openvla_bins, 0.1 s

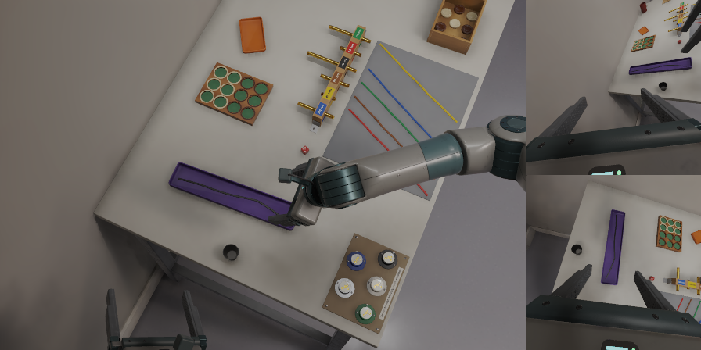R 46 48 1321, -36 11 93, 37 -89 25, 100. L -208 227 1113, -28 -52 81, 92 9 38, 128. Base. Camera 1406, -3 -37 -93

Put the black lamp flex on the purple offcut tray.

done
